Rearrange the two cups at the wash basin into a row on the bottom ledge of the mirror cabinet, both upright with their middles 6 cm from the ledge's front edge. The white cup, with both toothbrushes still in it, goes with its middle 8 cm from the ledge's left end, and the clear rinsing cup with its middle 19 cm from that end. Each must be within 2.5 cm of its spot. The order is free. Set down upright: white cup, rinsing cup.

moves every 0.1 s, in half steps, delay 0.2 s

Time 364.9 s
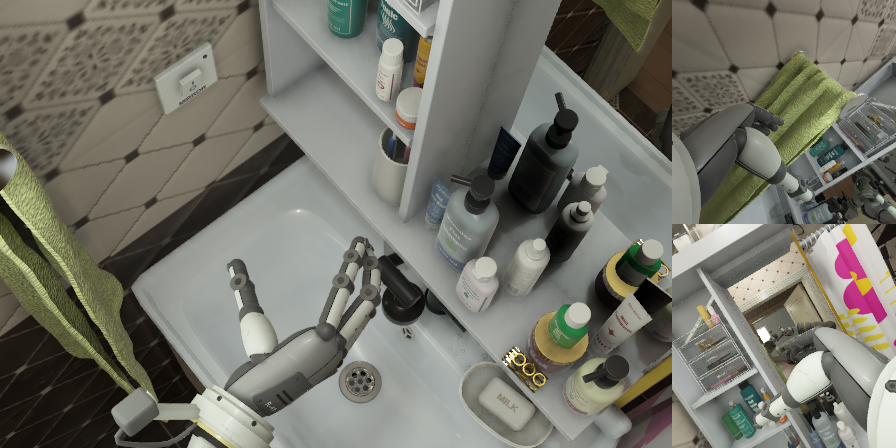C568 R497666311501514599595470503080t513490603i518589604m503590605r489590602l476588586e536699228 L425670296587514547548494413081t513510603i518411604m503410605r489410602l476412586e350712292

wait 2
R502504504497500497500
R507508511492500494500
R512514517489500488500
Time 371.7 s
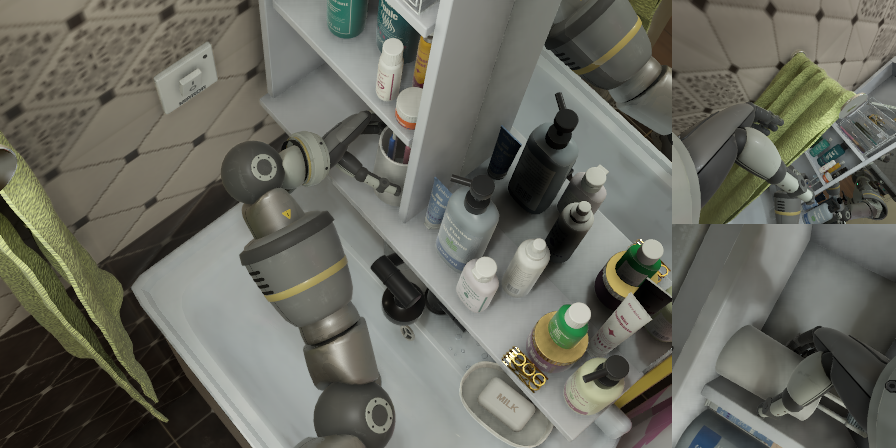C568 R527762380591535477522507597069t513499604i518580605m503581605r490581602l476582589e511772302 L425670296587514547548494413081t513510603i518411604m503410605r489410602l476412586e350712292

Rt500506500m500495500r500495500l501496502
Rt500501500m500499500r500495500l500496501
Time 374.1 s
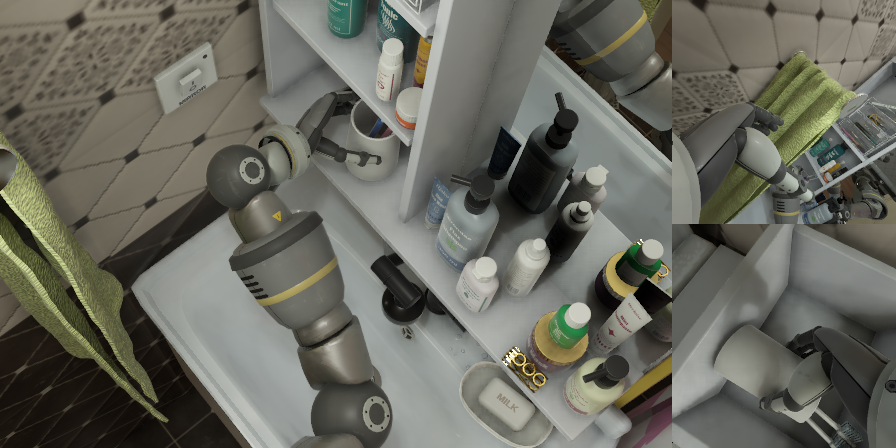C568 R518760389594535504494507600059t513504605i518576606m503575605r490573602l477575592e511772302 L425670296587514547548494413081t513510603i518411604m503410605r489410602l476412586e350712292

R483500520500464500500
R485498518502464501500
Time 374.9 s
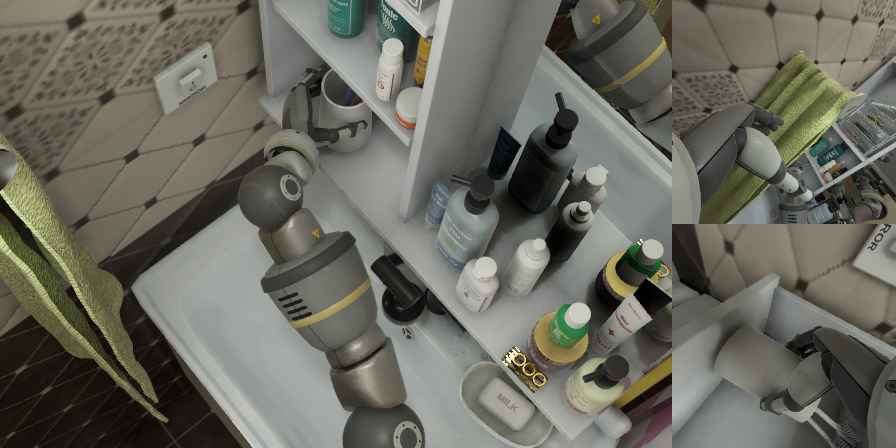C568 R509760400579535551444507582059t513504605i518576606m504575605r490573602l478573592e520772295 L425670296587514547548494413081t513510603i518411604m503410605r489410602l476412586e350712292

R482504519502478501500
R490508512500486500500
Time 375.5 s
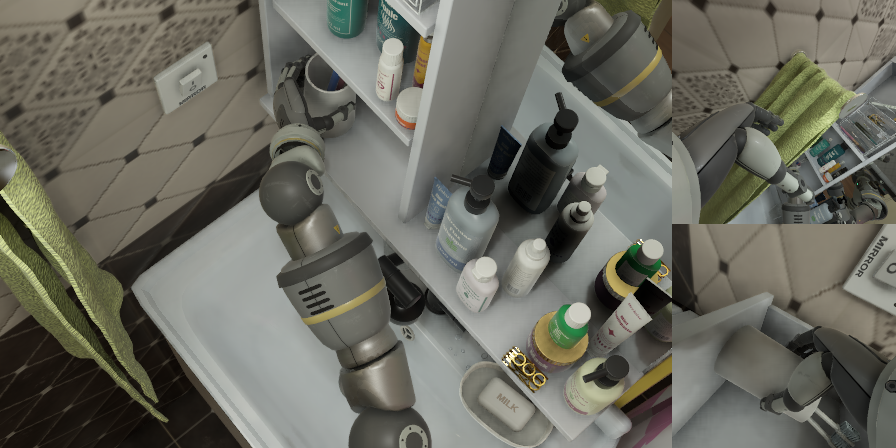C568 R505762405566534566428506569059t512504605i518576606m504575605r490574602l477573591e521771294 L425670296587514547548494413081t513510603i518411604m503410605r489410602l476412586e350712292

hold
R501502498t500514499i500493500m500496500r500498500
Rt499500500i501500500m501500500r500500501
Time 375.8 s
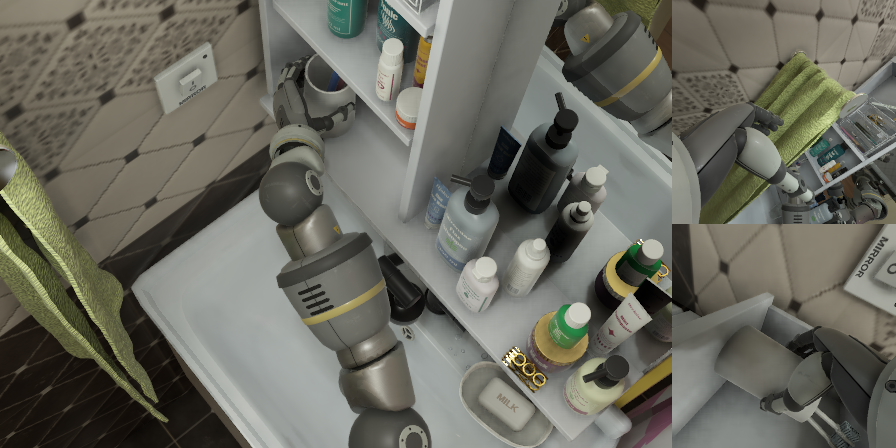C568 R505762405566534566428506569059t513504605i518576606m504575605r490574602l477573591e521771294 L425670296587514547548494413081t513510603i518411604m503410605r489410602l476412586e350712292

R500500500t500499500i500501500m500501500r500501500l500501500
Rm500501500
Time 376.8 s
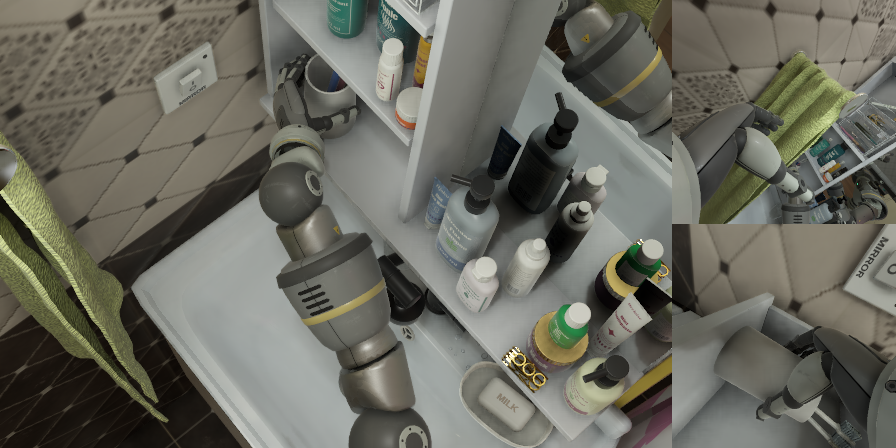C568 R505762405566534566428506569076t512495605i518585606m504582605r490582603l477580590e521771294 L425670296587514547548494413081t513510603i518411604m503410605r489410602l476412586e350712292

R481498479i500502499
R470496467m500502500r500502500
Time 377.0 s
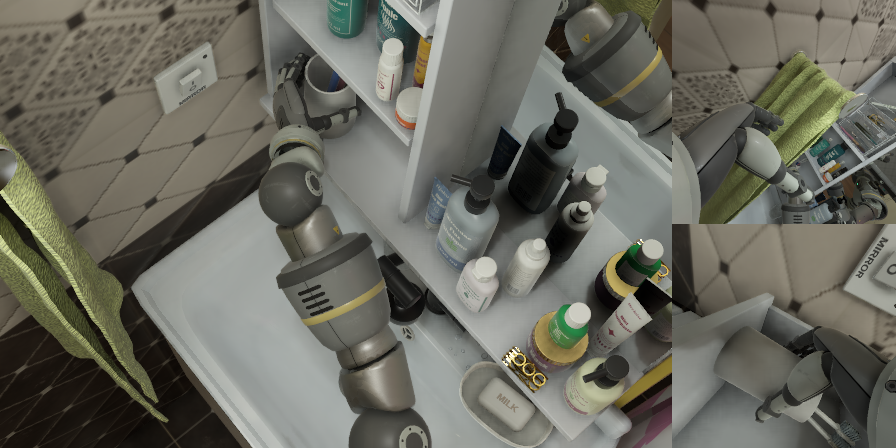C568 R505762405566534566428506569078t512494605i518586605m503584605r490584603l477584588e521771294 L425670296587514547548494413081t513510603i518411604m503410605r489410602l476412586e350712292

R459498455
R454498446i500502500
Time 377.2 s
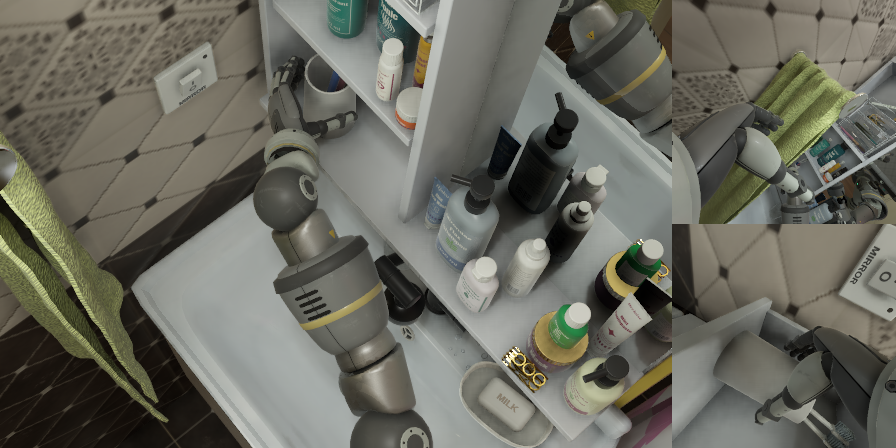C568 R503761402566534566428506569080t512492604i517587605m503587605r490587602l477586587e522772293 L425670296587514547548494413081t513510603i518411604m503410605r489410602l476412586e350712292

R452506439500504500500
R453520432500508500500
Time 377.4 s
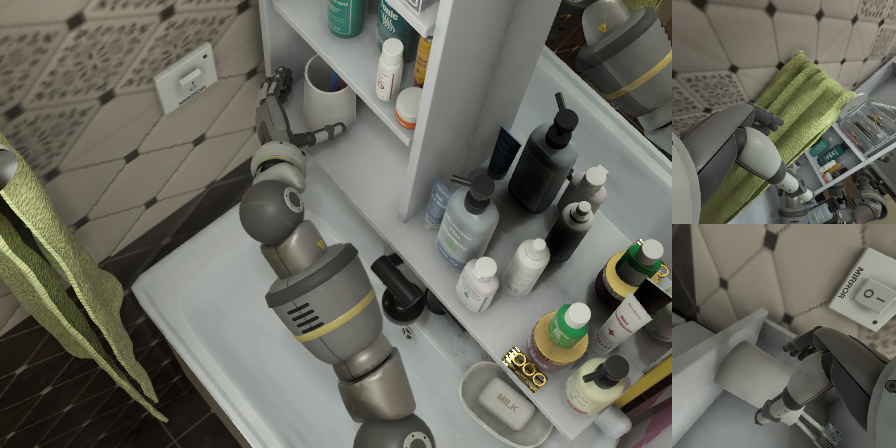C568 R498761398566534566428506569080t512492604i518585606m503587606r490588602l477586587e523772292 L425670296587514547548494413081t513510603i518411604m503410605r489410602l476412586e350712292

R463542435501514498500
R481560445503520497500
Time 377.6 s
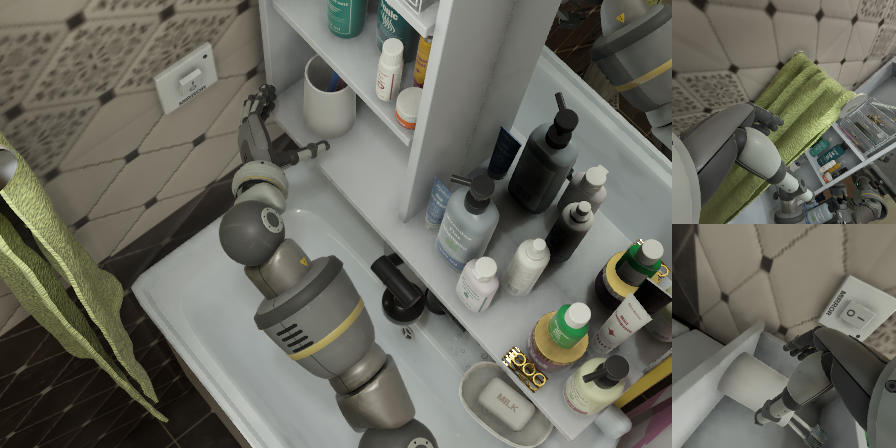C568 R493762391567534566429506570080t512492604i518586605m503588606r490588602l477586587e524774290 L425670296587514547548494413081t513510603i518411604m503410605r489410602l476412586e350712292

R496578458501524496500
R507592467498524496500
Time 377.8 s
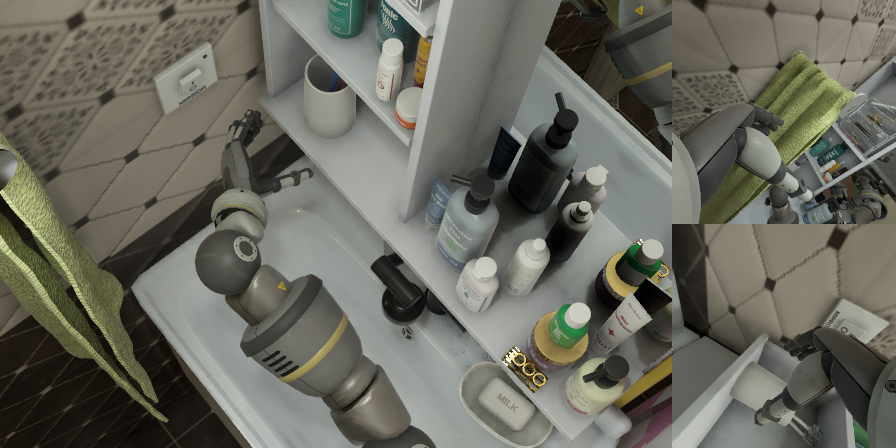C568 R489766383570534563432506573080t512492604i518587605m503588606r490588602l477586587e524777288 L425670296587514547548494413081t513510603i518411604m503410605r489410602l476412586e350712292

R512598473497522495500e495534478
R515600476498522493500e492534478
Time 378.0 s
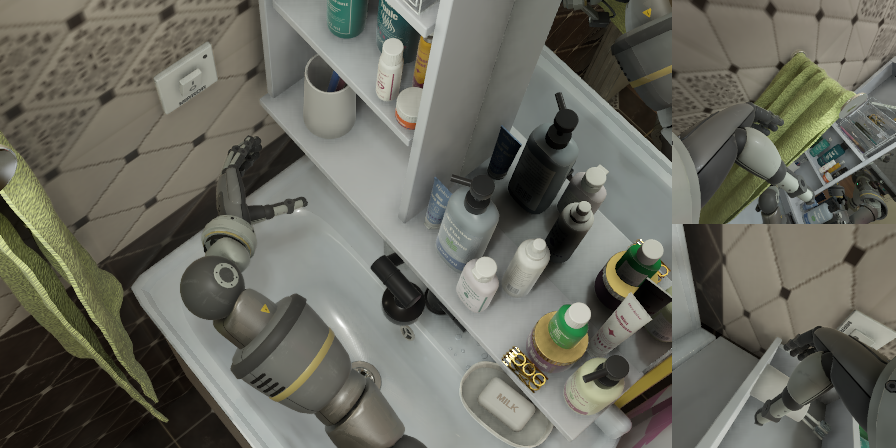C568 R488774378576532556439507579080t512492604i518587605m503588606r490588602l477586587e524781286 L425670296587514547548494413081t513510603i518411604m503410605r489410602l476412586e350712292

R519600480499522494500e489536478
R525600482500522497500
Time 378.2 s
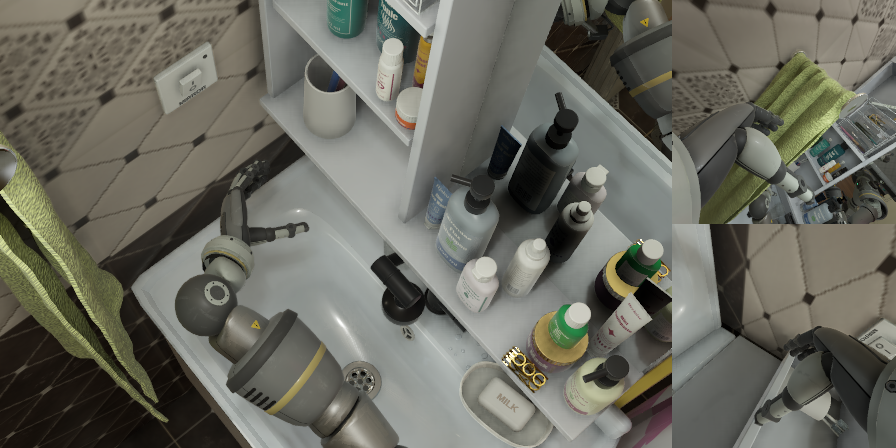C568 R490785375581531549446509584080t512492604i518587605m503588606r490588602l477586587e523785283 L425670296587514547548494413081t513510603i518411604m503410605r489410602l476412586e350712292

R536592488501522498500
R545582499501520498500
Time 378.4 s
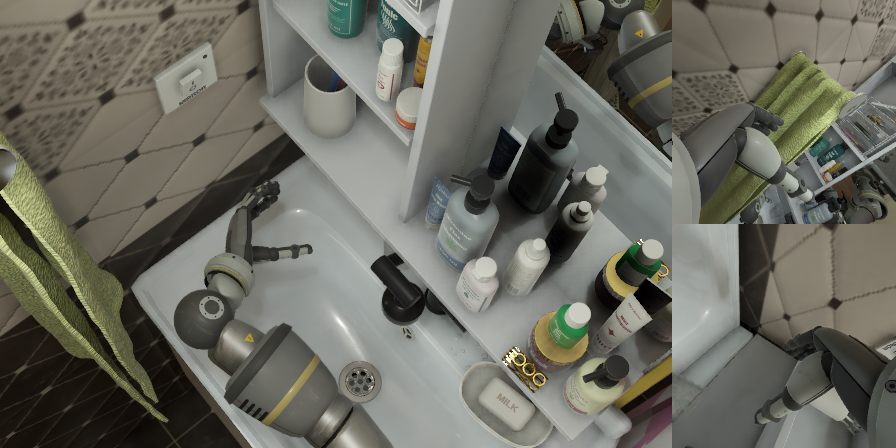C568 R492796372586529542454510588080t512492604i518587605m503588606r490588602l477586587e522789281 L425670296587514547548494413081t513510603i518411604m503410605r489410602l476412586e350712292

R547570506498516499500
R543558507498512499500
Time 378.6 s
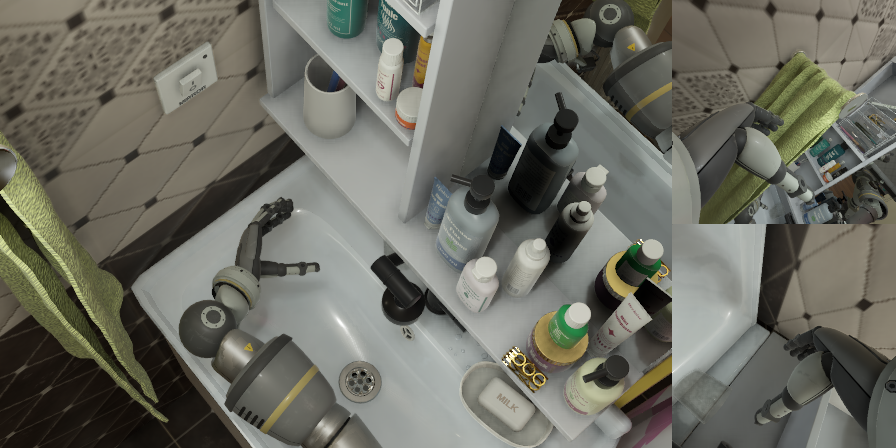C568 R496806370589529535461510592080t512492604i518587605m503588606r490588602l477586587e521793278 L425670296587514547548494413081t513510603i518411604m503410605r489410602l476412586e350712292

R535542505500510500500
R523526504500506500500
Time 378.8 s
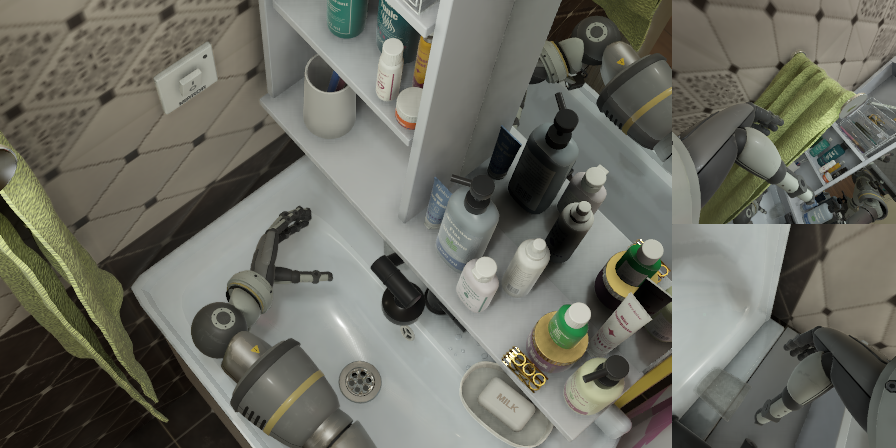C568 R501815371592528529468510594080t512492604i518587605m503588606r490588602l477586587e520795277 L425670296587514547548494413081t513510603i518411604m503410605r489410602l476412586e350712292

R513514503
R504506501500502500500
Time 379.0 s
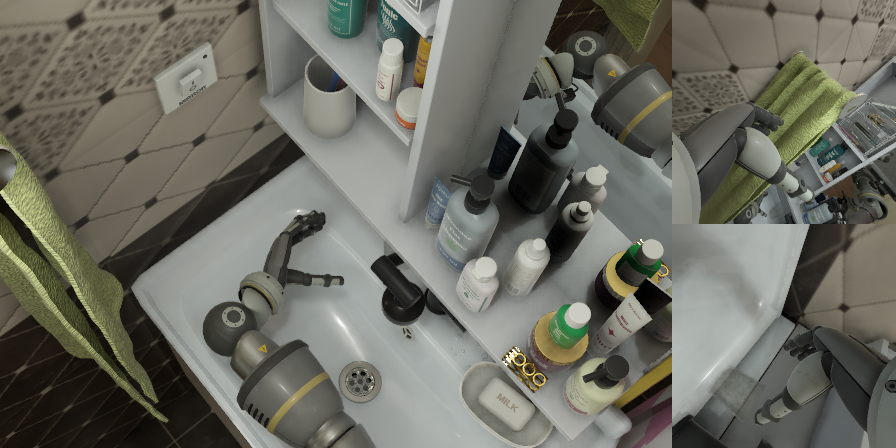C568 R505819371593528525471510595080t512492604i518587605m503588606r490588602l477586587e519796277 L425670296587514547548494413081t513510603i518411604m503410605r489410602l476412586e350712292

hold
hold
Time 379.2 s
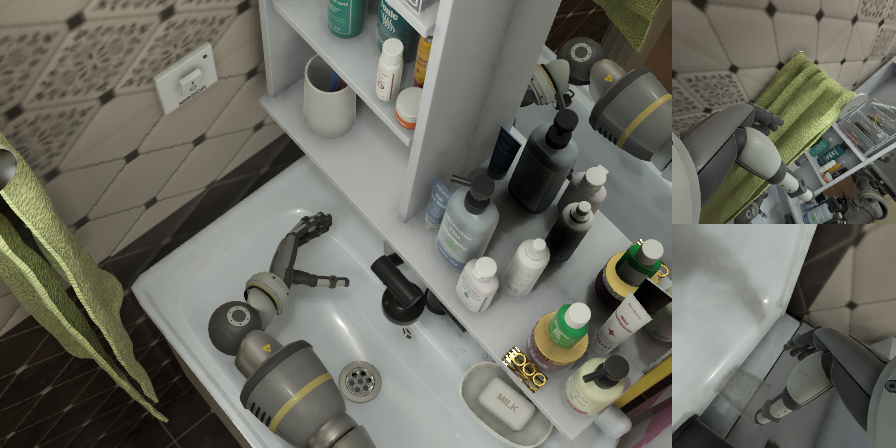C568 R507821372593528524472510596080t512492604i518587605m503588606r490588602l477586587e519796276 L425670296587514547548494413081t513510603i518411604m503410605r489410602l476412586e350712292

hold
R506504502
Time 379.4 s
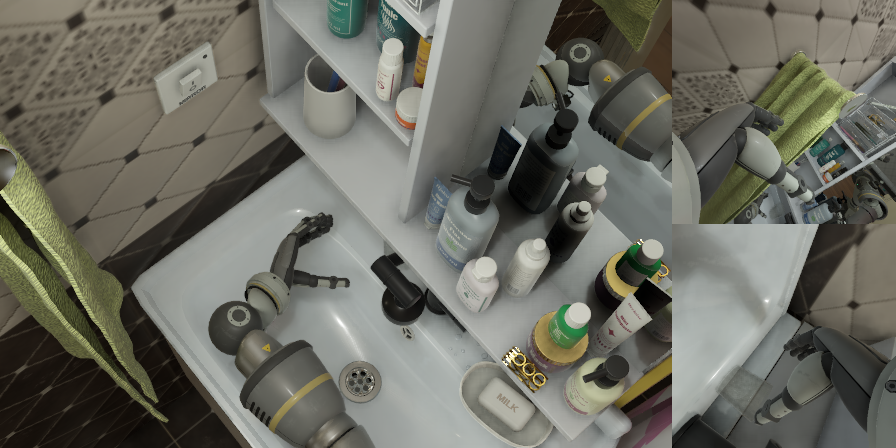C568 R507821371593528523473510596080t512492604i518587605m503588606r490588602l477586587e519796276 L425670296587514547548494413081t513510603i518411604m503410605r489410602l476412586e350712292

R516510506
R532518508
R546524510
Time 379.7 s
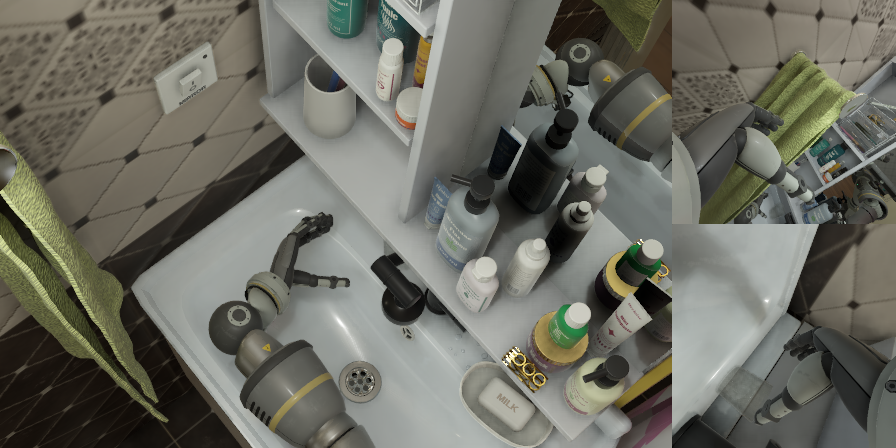C568 R507822372593528523473510596080t512492604i518587605m503588606r490588602l477586587e519796276 L425670296587514547548494413081t513510603i518411604m503410605r489410602l476412586e350712292

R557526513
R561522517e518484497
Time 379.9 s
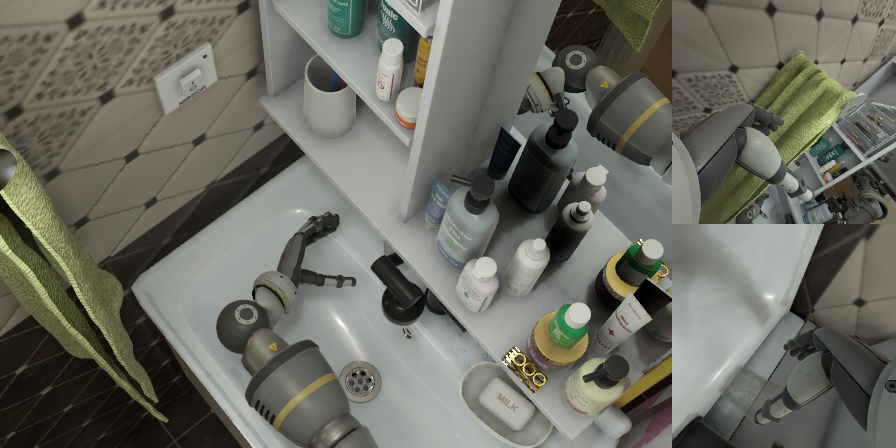C568 R511824373593528523473510596080t512492604i518587605m503588606r490588602l477586587e519796276 L425670296587514547548494413081t513510603i518411604m503410605r489410602l476412586e350712292

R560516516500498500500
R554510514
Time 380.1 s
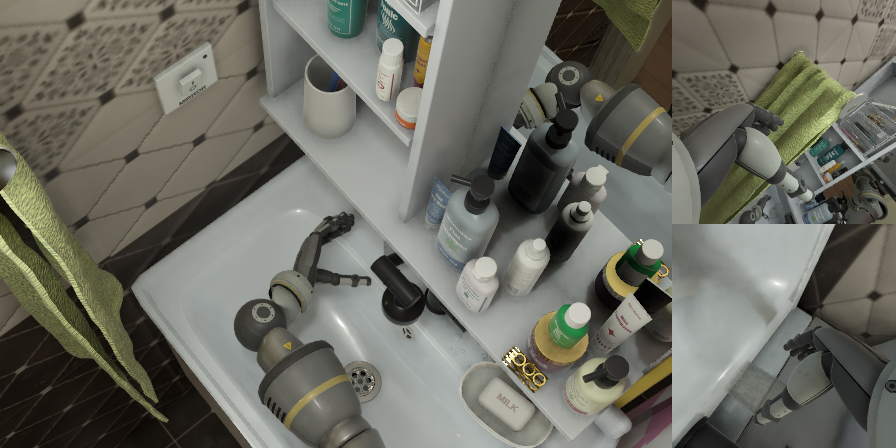C568 R517826374593528523473510596080t512492604i518587605m503588606r490588602l477586587e521795275 L425670296587514547548494413081t513510603i518411604m503410605r489410602l476412586e350712292

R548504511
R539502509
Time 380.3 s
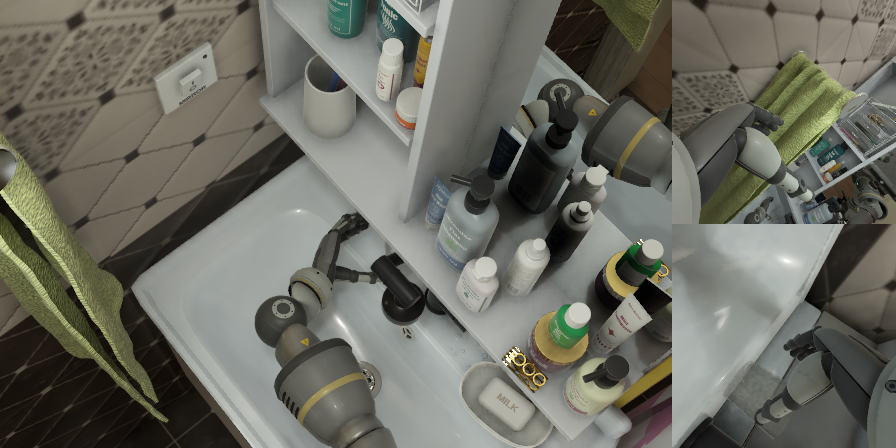C568 R524828376593528524473510596080t512492604i518587605m503588606r490588602l477586587e523793275 L425671296587514547548494413081t513510603i518411604m503410605r489410602l476412586e350712292

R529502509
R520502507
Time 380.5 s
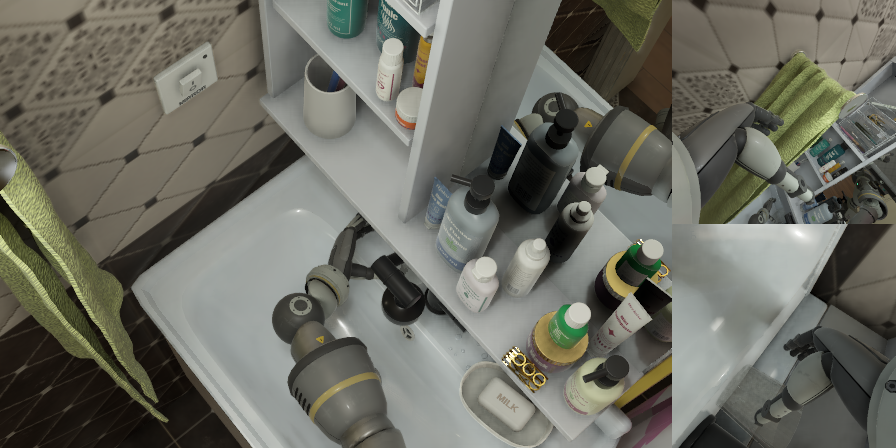C568 R529829377593528524472510596080t512492604i518587605m503588606r490588602l477586587e524792275 L425670296587514547548494413081t513510603i518411604m503410605r489410602l476412586e350712292

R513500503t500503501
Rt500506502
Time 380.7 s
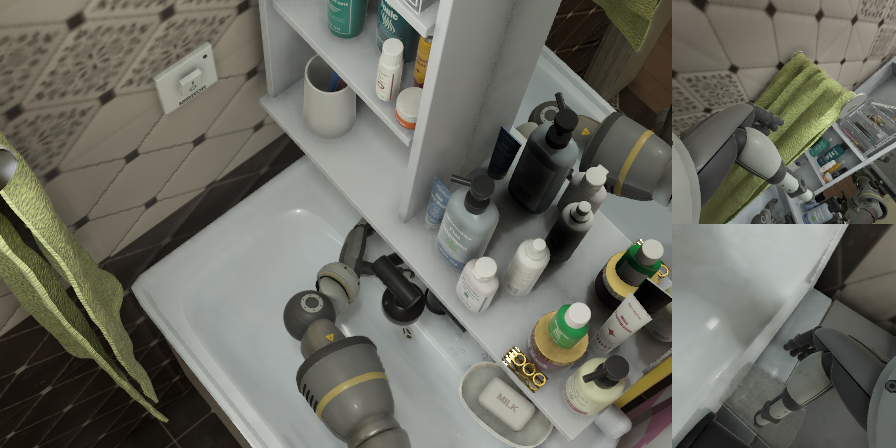C568 R532829378593528524472510596080t512489603i518587605m503588606r490588602l477586587e524792275 L425670296587514547548494413081t513510603i518411604m503410605r489410602l476412586e350712292

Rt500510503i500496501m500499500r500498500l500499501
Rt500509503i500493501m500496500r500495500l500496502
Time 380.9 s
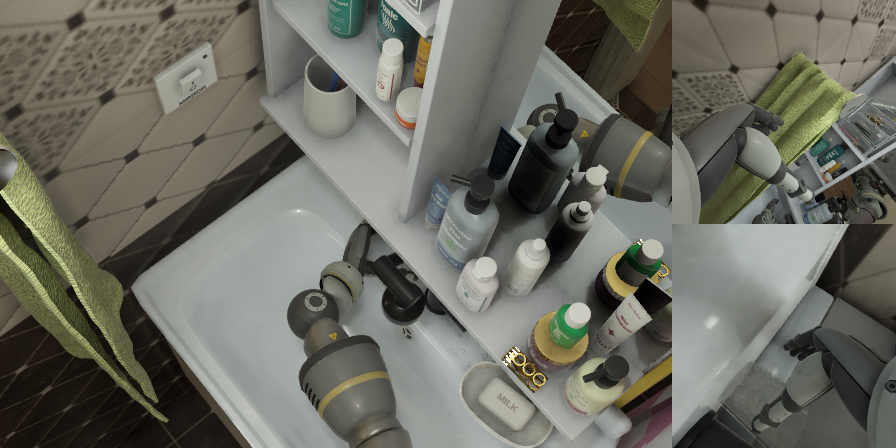C568 R533829378593528523473510596080t513485602i518587605m503588606r490588602l477586587e524791275 L425670296587514547548494413081t513510603i518411604m503410605r489410602l476412586e350712292

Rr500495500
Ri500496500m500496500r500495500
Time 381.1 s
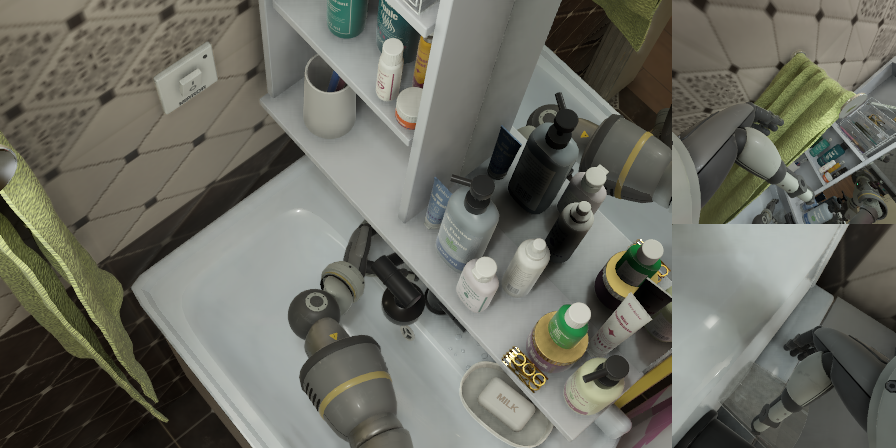C568 R533829378593528523473510596080t513485602i518587605m503587605r490588602l477586587e524791275 L425670296587514547548494413081t513510603i518411604m503410605r489410602l476412586e350712292

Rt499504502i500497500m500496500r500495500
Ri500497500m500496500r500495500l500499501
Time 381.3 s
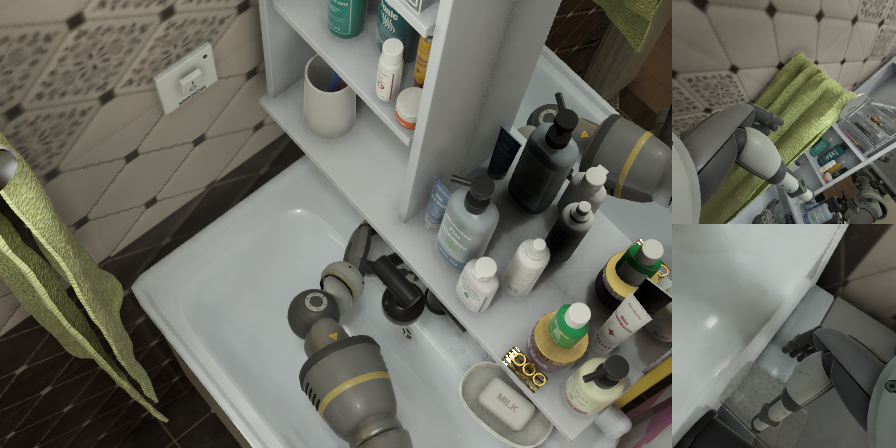C568 R533829378593528523473510596080t514486602i518581606m503584605r490584602l477583588e524791275 L425670296587514547548494413081t513510603i518411604m503410605r489410602l476412586e350712292

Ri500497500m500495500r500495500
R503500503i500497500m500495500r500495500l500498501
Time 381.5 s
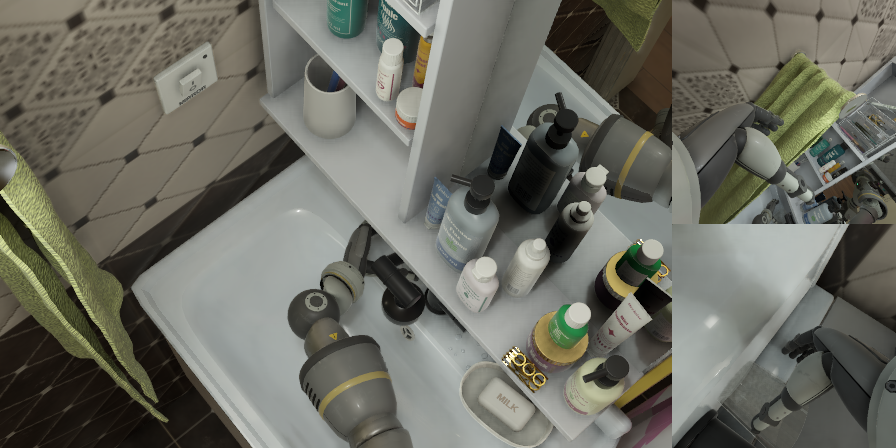C568 R533829378593528523473510596080t513485602i518579606m503582605r490581602l477582589e524791275 L425670296587514547548494413081t513510603i518411604m503410605r489410602l476412586e350712292

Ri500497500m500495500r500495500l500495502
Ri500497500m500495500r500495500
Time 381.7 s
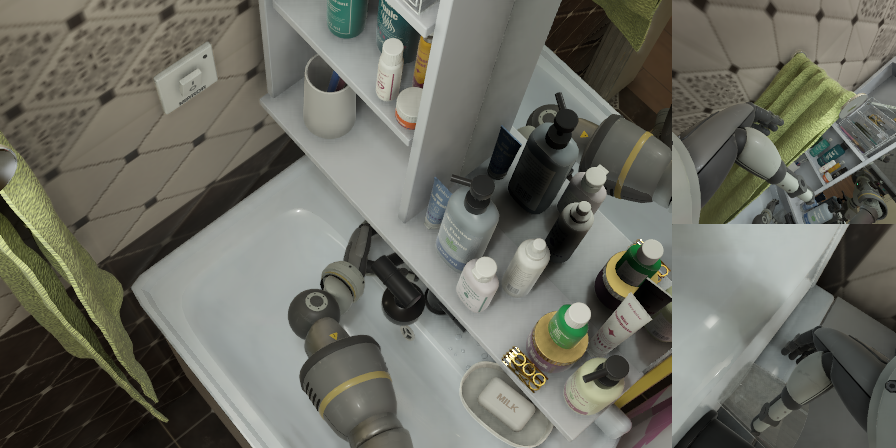C568 R533829378593528523473510596080t513484601i518577606m503580605r490578602l477582589e524791275 L425670296587514547548494413081t513510603i518411604m503410605r489410602l476412586e350712292

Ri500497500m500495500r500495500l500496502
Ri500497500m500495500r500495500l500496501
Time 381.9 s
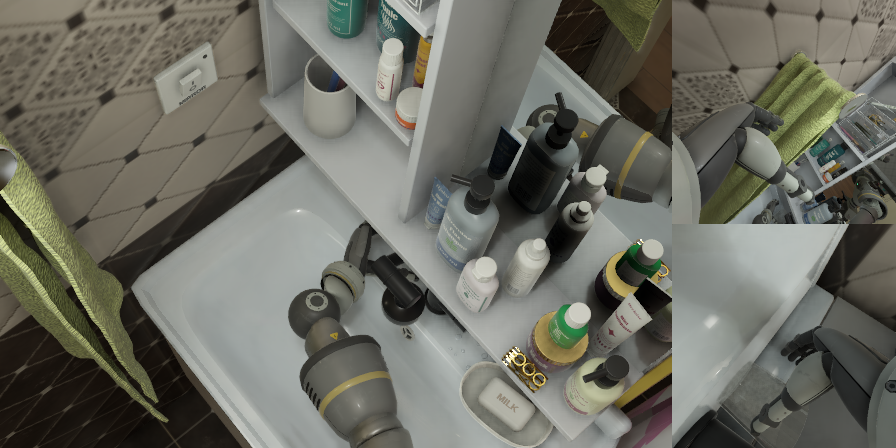C568 R534829378593528523473510596079t513484601i518576606m503576605r490575602l477580590e524791275 L425670296587514547548494413081t513510603i518411604m503410605r489410602l476412586e350712292

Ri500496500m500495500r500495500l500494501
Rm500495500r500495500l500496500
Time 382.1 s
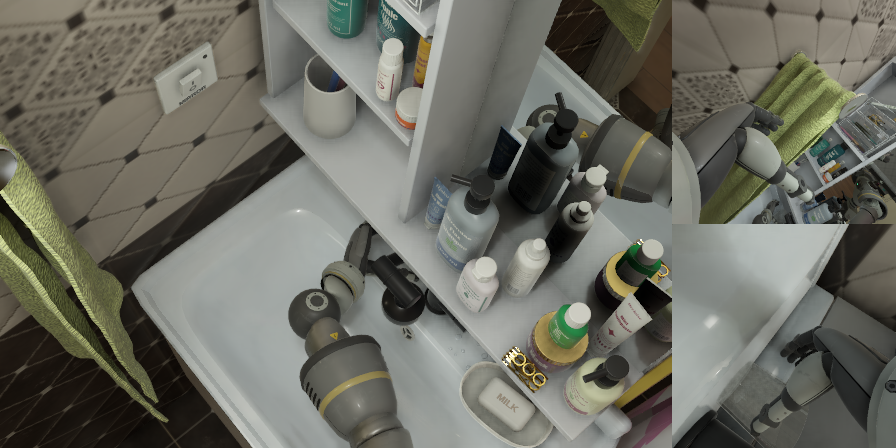C568 R534829378593528523473510596077t513484601i518574606m503573605r490572602l477577591e524791275 L425670296587514547548494413081t513510603i518411604m503410605r489410602l476412586e350712292

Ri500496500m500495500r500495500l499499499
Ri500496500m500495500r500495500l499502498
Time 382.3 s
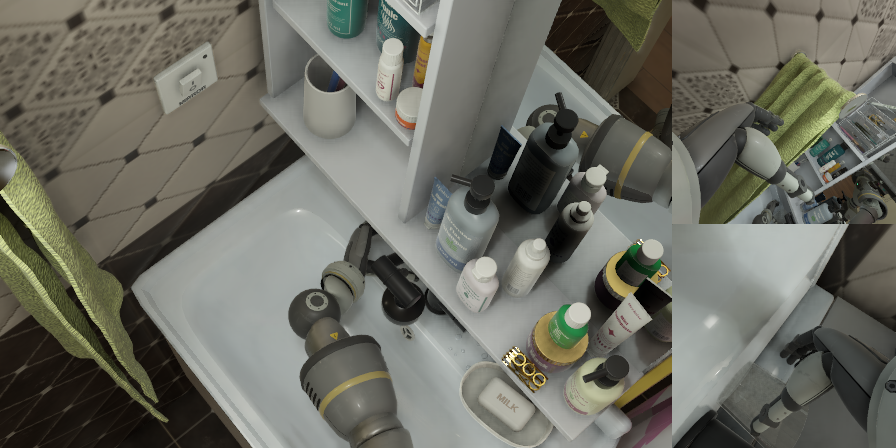C568 R534829378593528523473510596074t513484601i518572606m503570605r490568602l478571593e524791275 L425670296587514547548494413081t513510603i518411604m503410605r489410602l476412586e350712292

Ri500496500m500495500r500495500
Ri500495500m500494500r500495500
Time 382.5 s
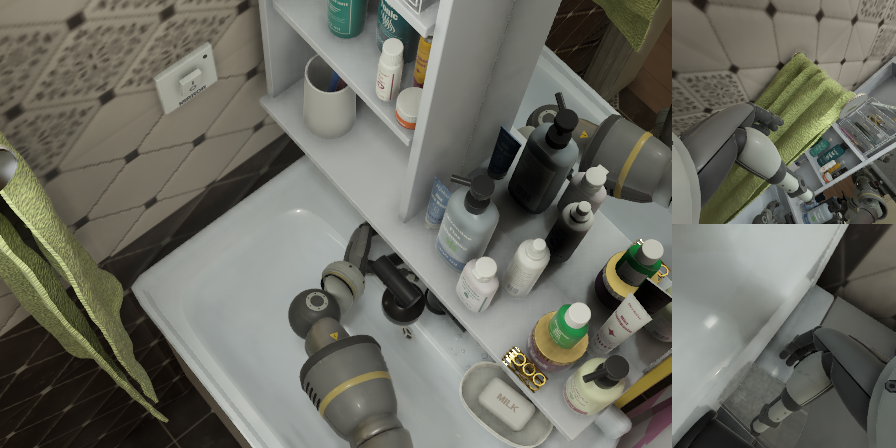C568 R534829378593528523473510596072t513484601i518570606m503567606r490565602l478568593e524791275 L425670296587514547548494413081t513510603i518411604m503410605r489410602l476412586e350712292

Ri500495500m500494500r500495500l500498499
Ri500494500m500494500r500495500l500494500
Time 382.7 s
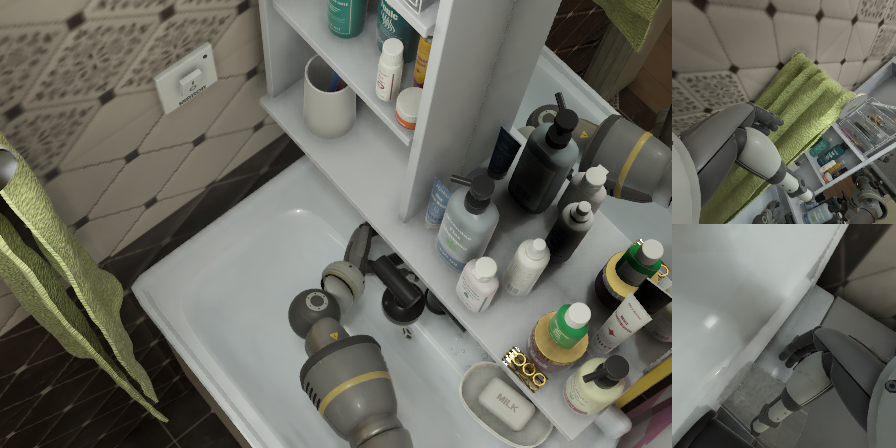C568 R534829378593528523473510596069t514484601i517567606m503564605r490562602l477569592e524791275 L425670296587514547548494413081t513510603i518411604m503410605r489410602l476412586e350712292

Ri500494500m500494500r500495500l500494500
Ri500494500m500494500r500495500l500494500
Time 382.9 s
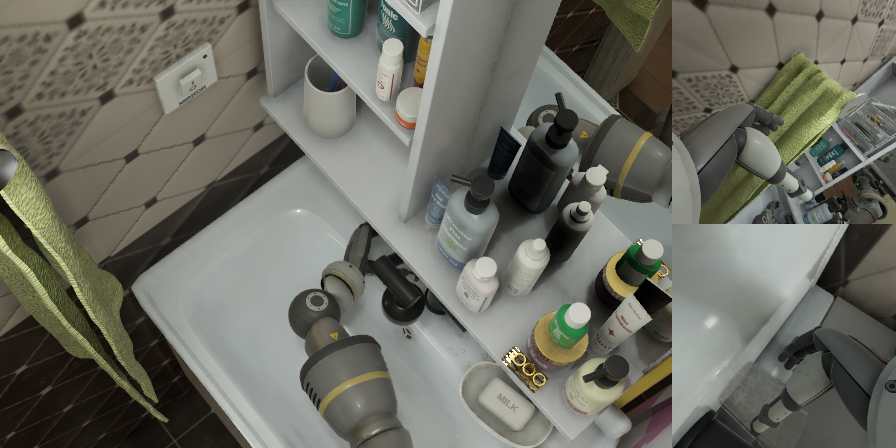C568 R534829378593528523473510596065t514484601i517564606m503560606r490559602l477570591e524791275 L425670296587514547548494413081t513510603i518411604m503410605r489410602l476412586e350712292

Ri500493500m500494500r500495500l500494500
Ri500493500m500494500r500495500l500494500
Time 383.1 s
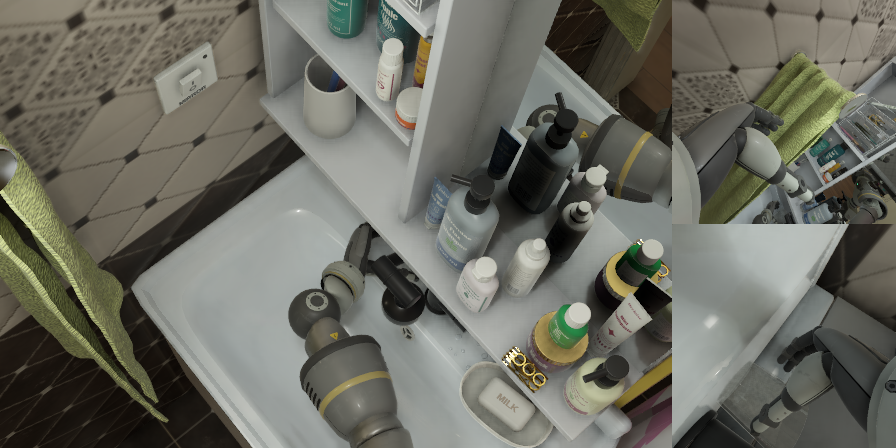C568 R534829378593528523473510596062t514484601i517560606m503557606r490556602l477565591e524791275 L425670296587514547548494413081t513510603i518411604m503410605r489410602l476412586e350712292

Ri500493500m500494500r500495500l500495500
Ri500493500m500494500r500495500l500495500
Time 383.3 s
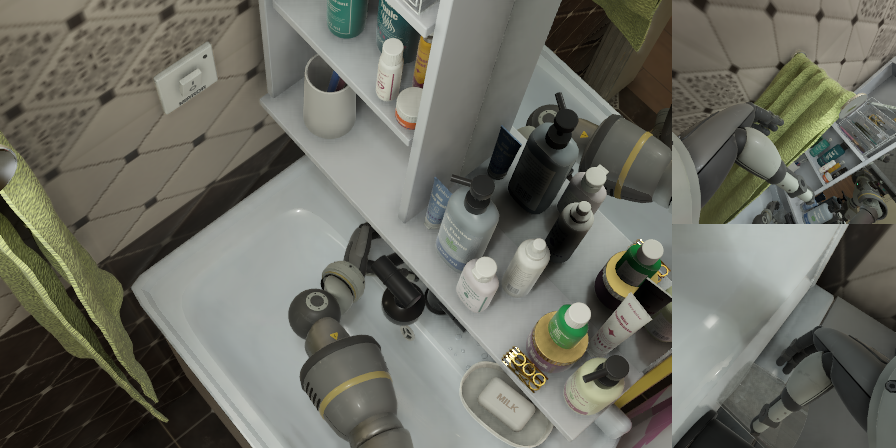C568 R534829378593528523473510596058t514484601i517556606m503553606r490553602l477562591e524791275 L425670296587514547548494413081t513510603i518411604m503410605r489410602l476412586e350712292

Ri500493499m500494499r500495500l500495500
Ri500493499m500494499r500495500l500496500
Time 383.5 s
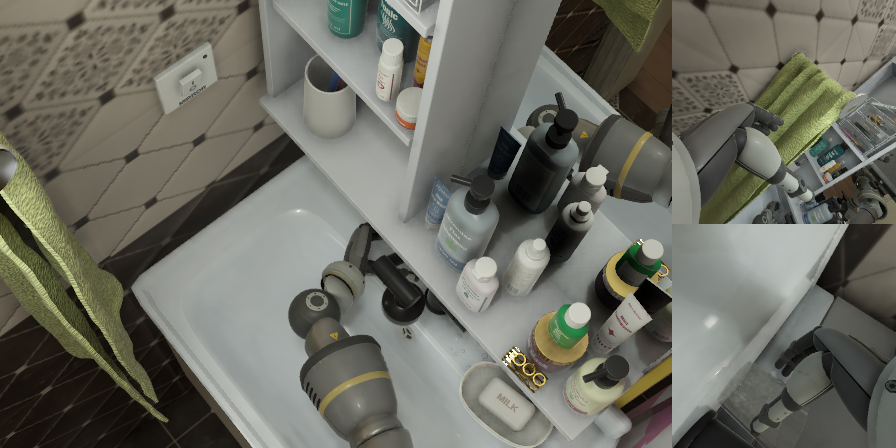C568 R534829378593528523473510596054t514484601i517552606m503549606r490550602l477558591e524791275 L425670296587514547548494413081t513510603i518411604m503410605r489410602l476412586e350712292

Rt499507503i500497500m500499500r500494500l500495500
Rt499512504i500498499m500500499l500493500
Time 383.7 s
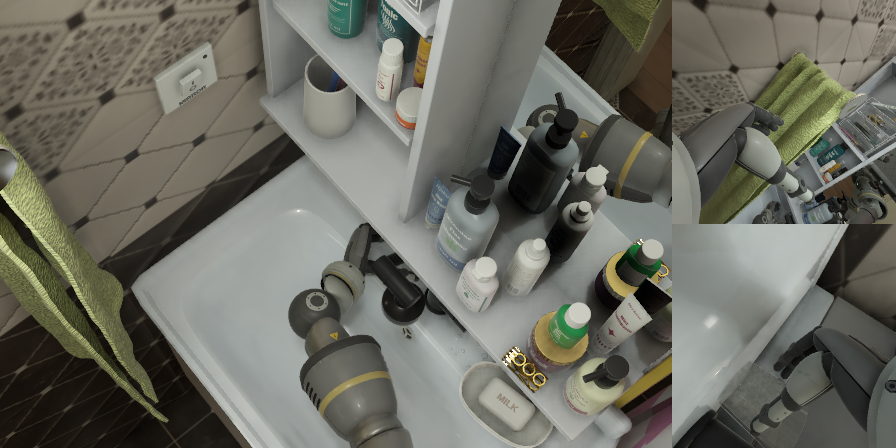C568 R534829378593528523473510596050t514484601i517548606m503546606r490547602l477555591e524791275 L425670296587514547548494413081t513510603i518411604m503410605r489410602l476412586e350712292

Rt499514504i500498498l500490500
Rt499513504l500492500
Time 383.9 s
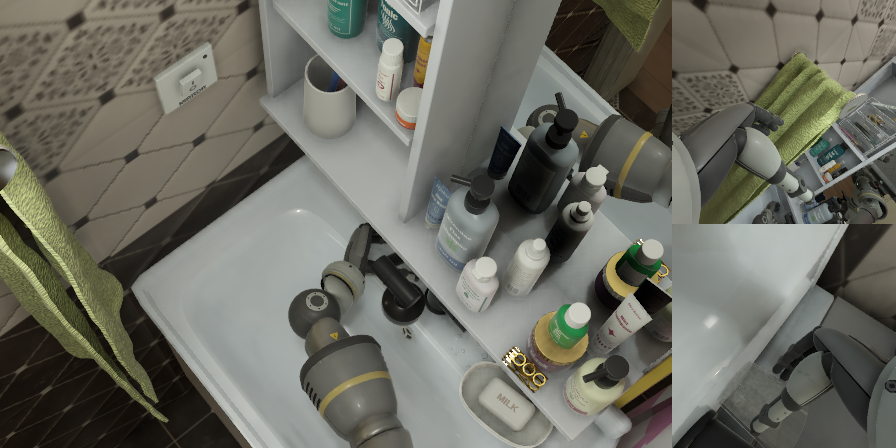C568 R534829378593528523473510596047t514484601i517544605m503543605r490544602l477553591e524791275 L425670296587514547548494413081t513510603i518411604m503410605r489410602l476412586e350712292

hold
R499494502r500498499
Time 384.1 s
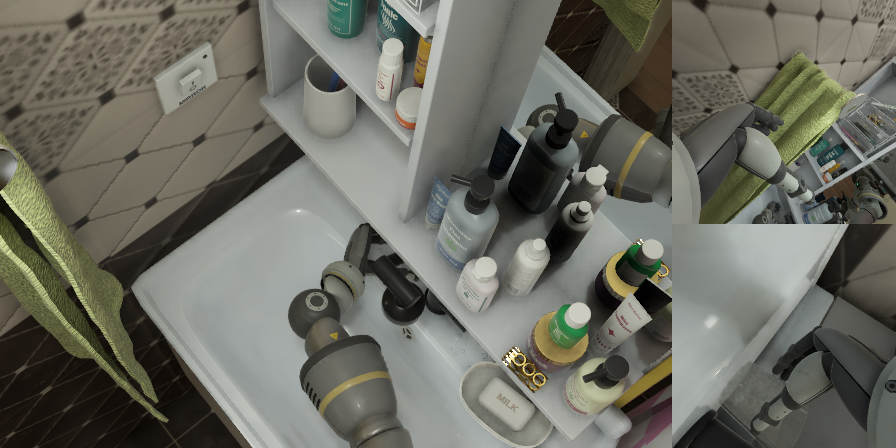C568 R534829378593528523473510596045t514485602i517543604m503544604r490542603l477547592e524791275 L425670296587514547548494413081t513510603i518411604m503410605r489410602l476412586e350712292

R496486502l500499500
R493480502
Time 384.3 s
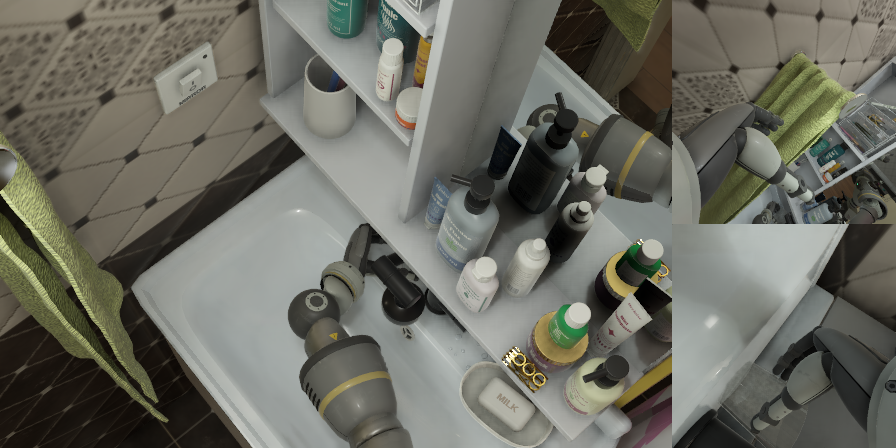C568 R533829378593528523473510596045t514486602i517542603m503544604r490542603l477543592e524791275 L425670296587514547548494413081t513510603i518411604m503410605r489410602l476412586e350712292

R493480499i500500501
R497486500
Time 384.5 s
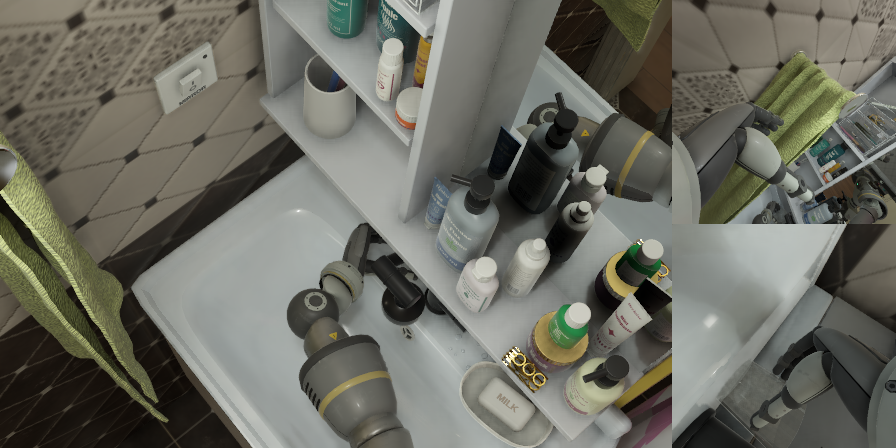C568 R533828378593528523473510596043t516487603i517542603m503544604r489542603l477543592e525791275 L425670296587514547548494413081t513510603i518411604m503410605r489410602l476412586e350712292

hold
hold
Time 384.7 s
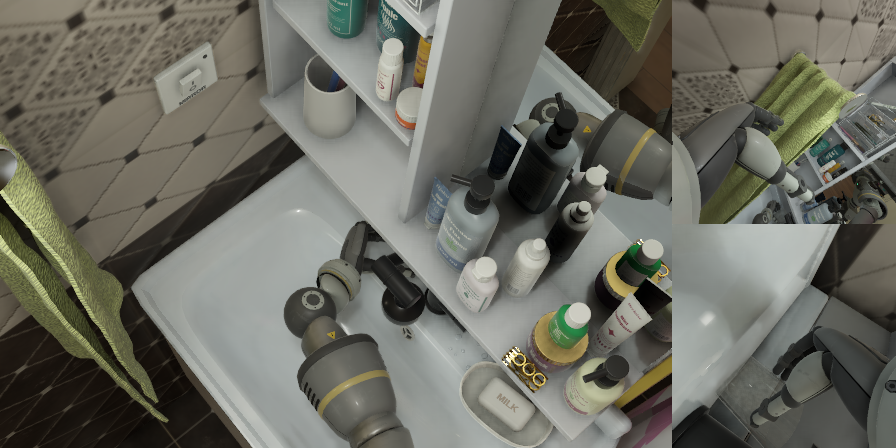C568 R532826378593528523473510596041t516490603i518543604m503544604r490541602l477542592e525790275 L425670296587514547548494413081t513510603i518411604m503410605r489410602l476412586e350712292

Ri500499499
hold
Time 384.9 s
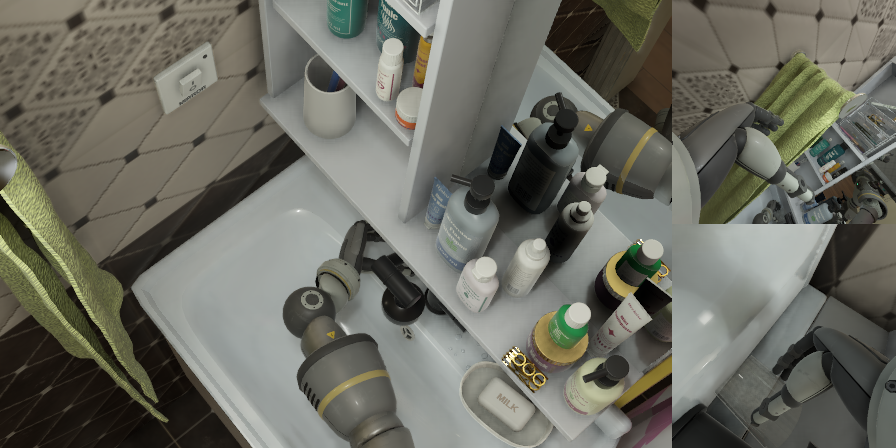C568 R532826378593528524473510596041t516490604i518543605m503544604r490541602l477542592e525790275 L425670296587514547548494413081t513510603i518411604m503410605r489410602l476412586e350712292

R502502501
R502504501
